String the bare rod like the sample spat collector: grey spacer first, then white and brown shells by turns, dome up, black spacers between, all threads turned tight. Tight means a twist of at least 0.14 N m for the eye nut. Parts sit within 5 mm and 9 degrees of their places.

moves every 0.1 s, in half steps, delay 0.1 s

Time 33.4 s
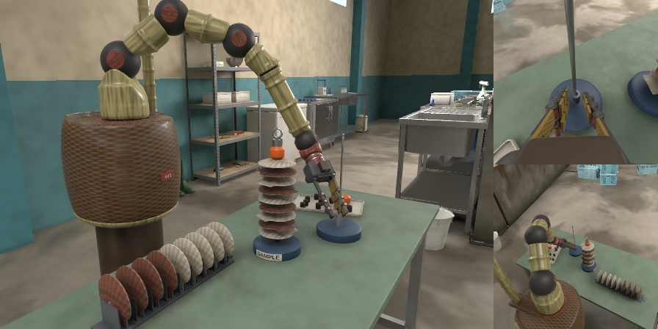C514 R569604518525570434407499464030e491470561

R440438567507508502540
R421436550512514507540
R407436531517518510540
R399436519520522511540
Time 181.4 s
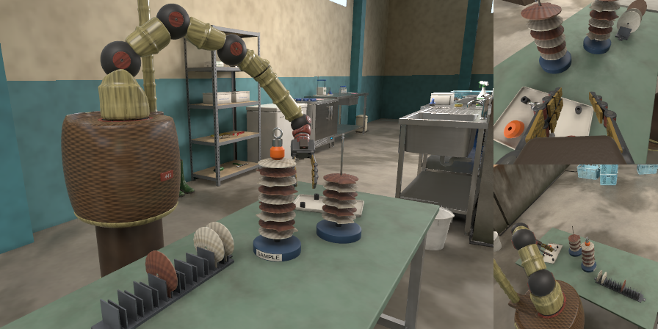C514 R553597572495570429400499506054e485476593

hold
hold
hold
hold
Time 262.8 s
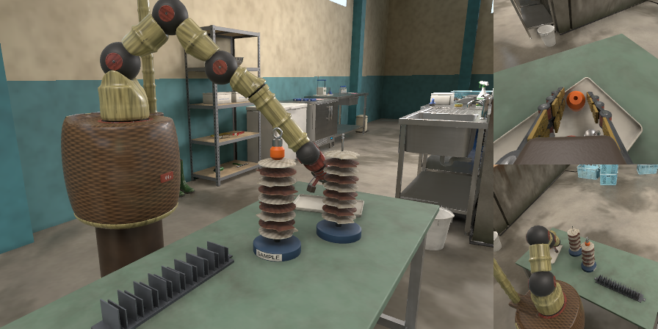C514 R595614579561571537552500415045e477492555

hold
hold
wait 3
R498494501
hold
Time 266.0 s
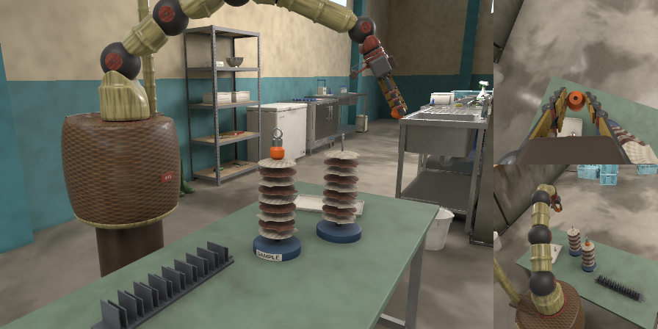C514 R623522537546588488468504405039e490431552

R460442455488540503500
R443456460487540500500
R430468466487540498500
R421482473487538498500
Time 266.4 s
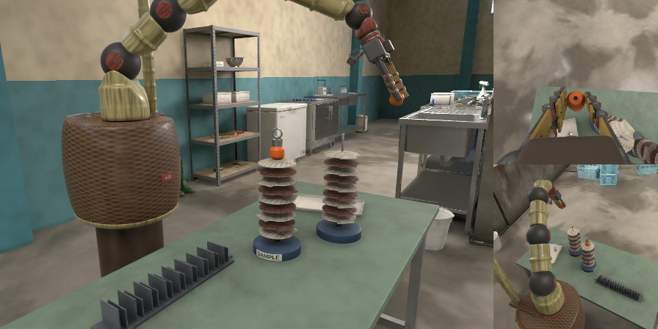C514 R616514530541587471445498416039e486425553

R417492478486538496500
R414506485486538494500
R414518492487538491500
R413530500486538489500
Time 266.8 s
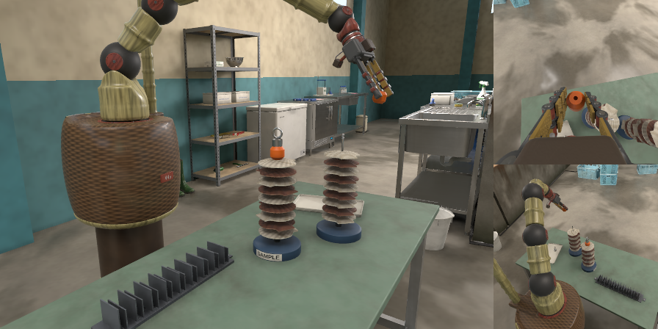C514 R598514525534581452423494436039e477415558

R409538503486538487500
R406544500488536487500
R409546489488532489500
R421542465491524492500
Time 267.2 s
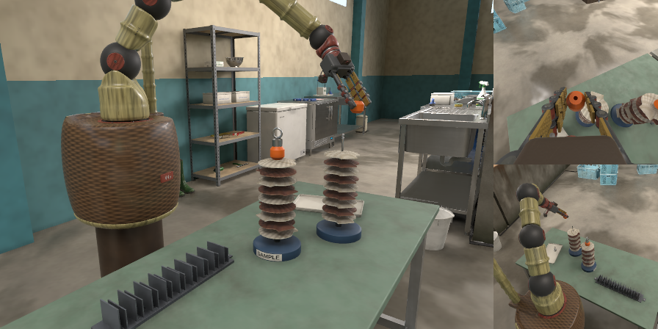C514 R580522525528573437410498457039e473413562

R441536446494516495500
R462522447
R477512463
R488502481
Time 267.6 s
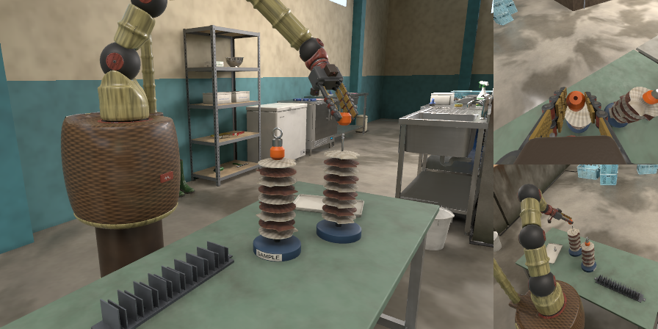C514 R572528516525570434407499464039e472414560

R491500492
R495496497
hold
hold
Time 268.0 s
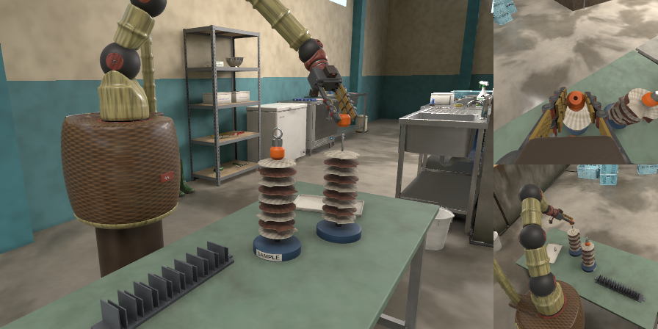C514 R571529514525570434407499464039e471414559

hold
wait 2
R496506499
R496516499
R498522499
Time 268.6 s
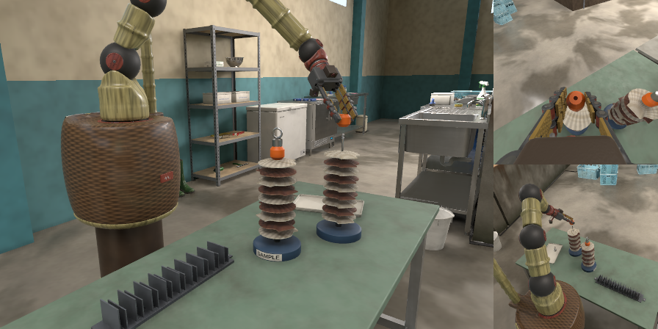C514 R571530514525571434407499464039e472415558

R499520498
R498516499
R496514499
hold
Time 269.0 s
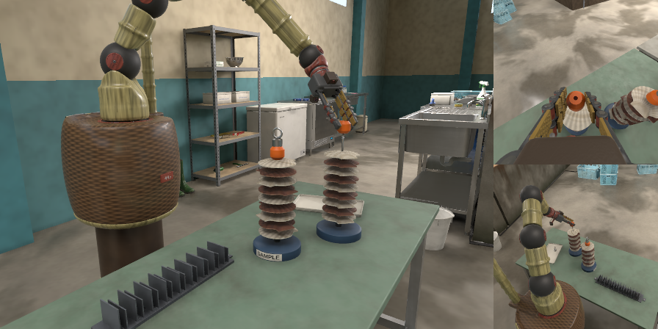C514 R572534514525570434407499464039e474417558

hold
R496496499
hold
hold
hold
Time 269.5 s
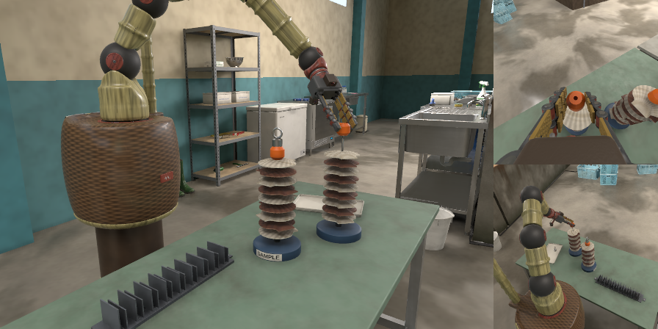C514 R571535514525571434407499464039e474417558

R496508499
R496524499
R496542499
R498548499499500498500
R496544499
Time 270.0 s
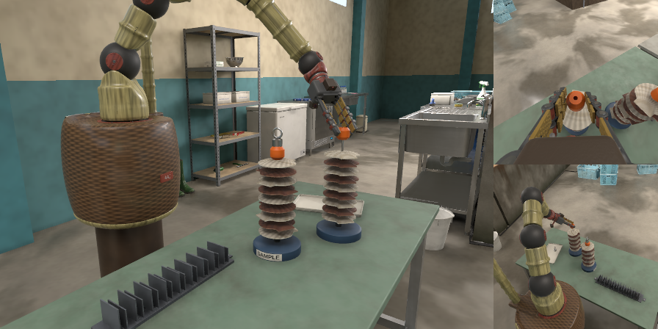C514 R571540514525571434407499464039e476420558

R496526499500500500511
R496510499502500499500
hold
hold
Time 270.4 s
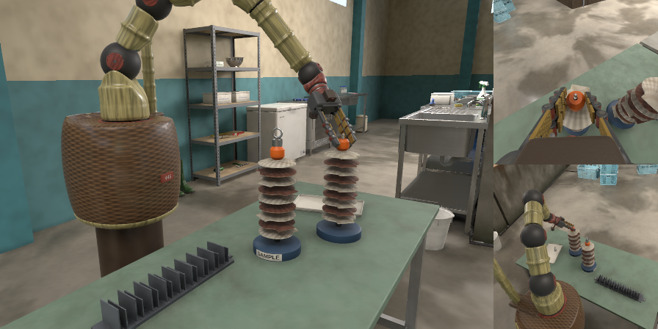C514 R571547514525570433407499464040e478424559

hold
hold
hold
hold
R491488513
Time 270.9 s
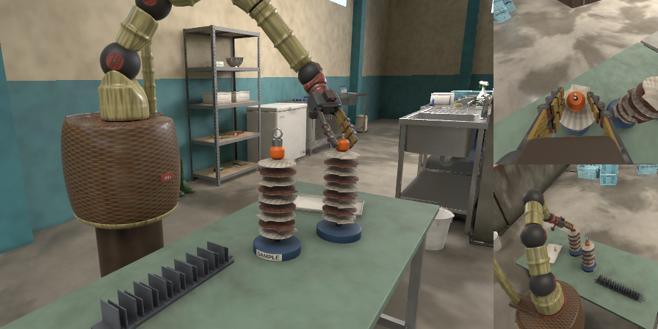C514 R571547514525571434407499464050e478424558

R484478532
R475464557500498500500
R472458575501496502492
R479474571502488506500
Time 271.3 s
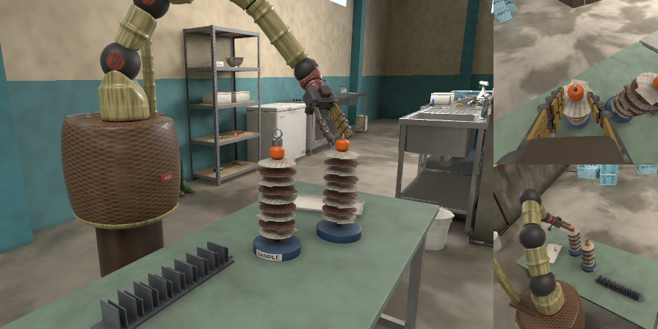C514 R568543522526571434407499463050e476421562

R493500554503480512500
R504528536506472515500
R513540530509468518500
R514546527509466518500
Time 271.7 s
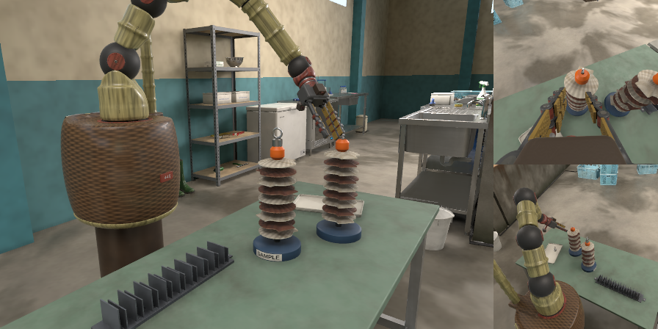C514 R567545533529575440414493449042e473418566

R515544529509464518500
R511546530509464518500
R513544530509464518500
R512544528509464518500
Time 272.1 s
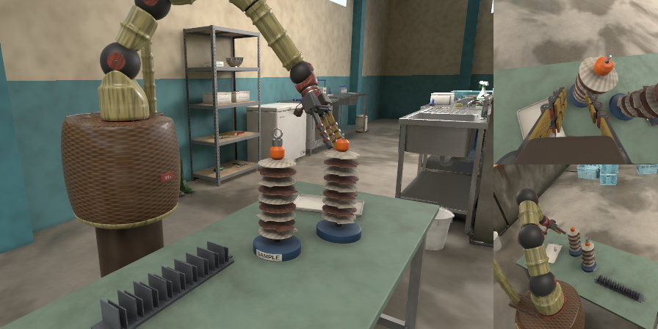C514 R571555539532582452431486429042e476421565

R514544527509464518500
R513544530509464516500
R513546530509464516500
R513544530508462519500
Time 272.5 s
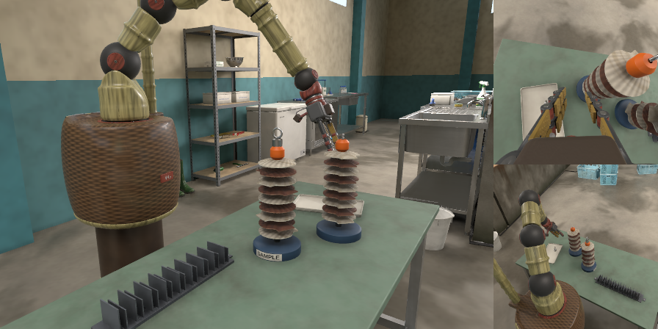C514 R574565545531588465453483413042e481425564

R512544528508462519500
R512544528509464518500
R512544528509464518500
R513544530509464518500
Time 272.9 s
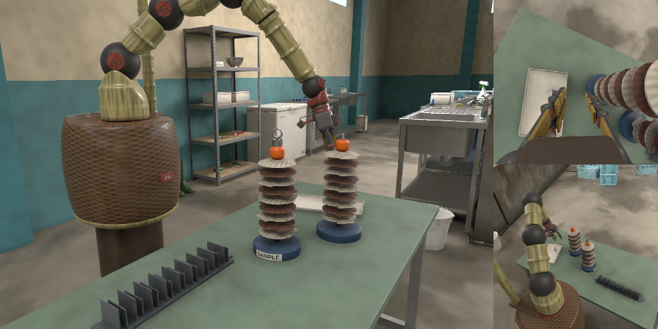C514 R578575551526594478479483404042e487431563

R511546530509464518500
R513544530509464518500
R512544528509462518500
R512544528509462516500
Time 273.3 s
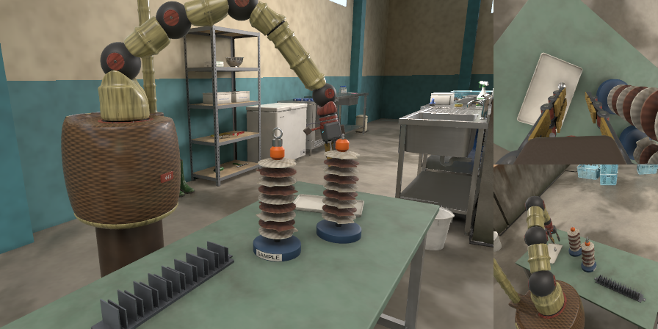C514 R581586558515598490509488401042e495443562

R510544526509464516500
R510542526507464517500
R512540526507466517500
R508532521506474513500
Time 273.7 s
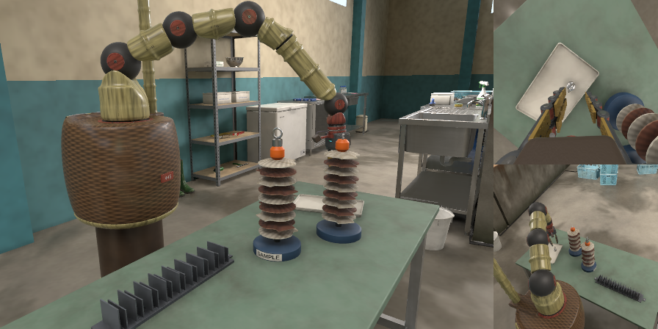C514 R583595563506600496532495405042e499453562

R504520513506482507500
R500504506503492503500
hold
hold
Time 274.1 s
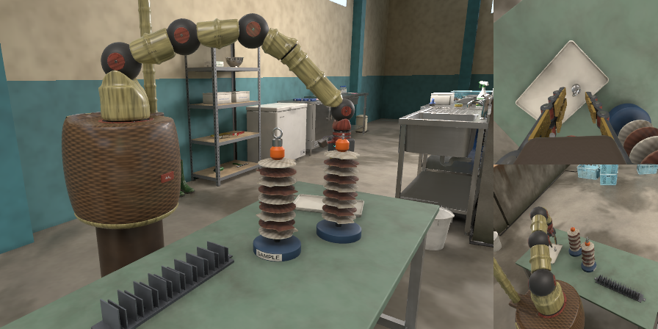C514 R585599566500600500542500409042e502462562

hold
hold
hold
R495506497500496500500
R492520494500494500500
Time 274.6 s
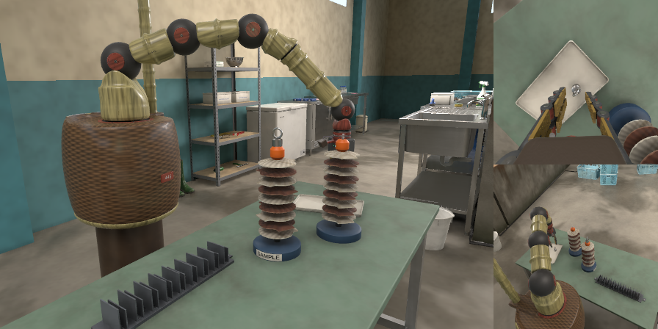C514 R585599566500600500542500409042e502463562

R490544495
R494560495499496498500
R495564497
R496552499
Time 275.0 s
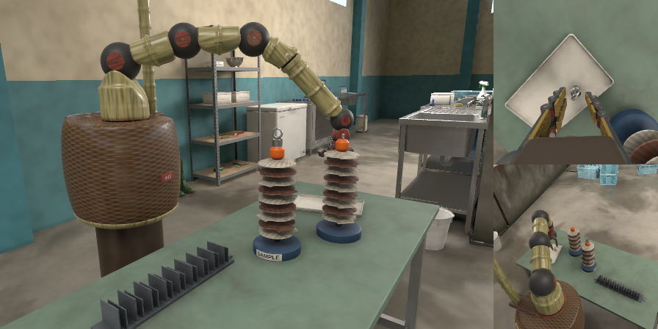C514 R584609565500600499546499411042e503469562

R496534499
R496522499
R498508499
hold
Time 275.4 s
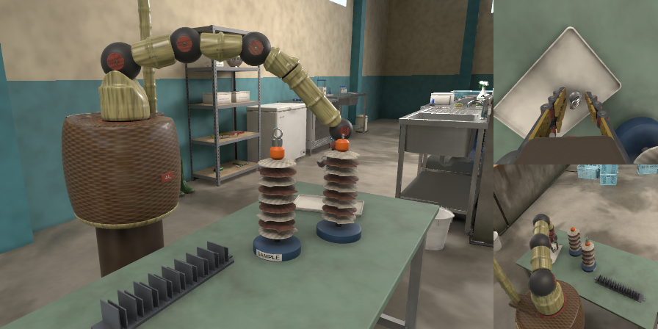C514 R584617565500600499546499411042e504477562

hold
R498496499502500499474
hold
hold
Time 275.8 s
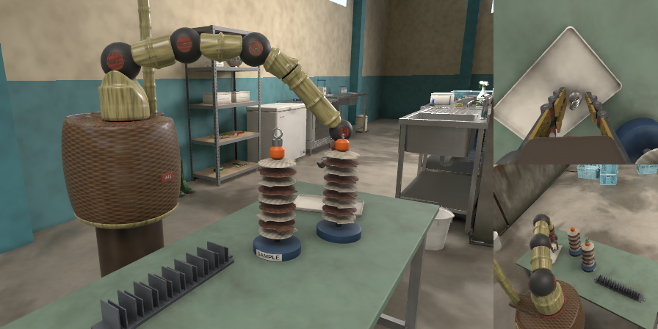C514 R584617565500600500546500411042e504477562

hold
hold
hold
R496496501
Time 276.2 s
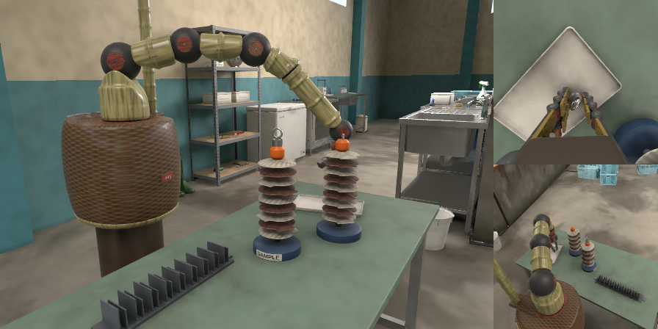C514 R584617565501600500546500411027e504477561

hold
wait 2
R498480499
R498462499
R499428498
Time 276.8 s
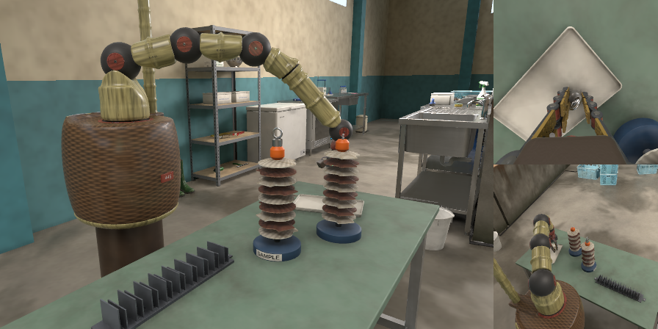C514 R584617565500600500546500411026e504477561

R495404497
R495388489
R491386476
R489390462
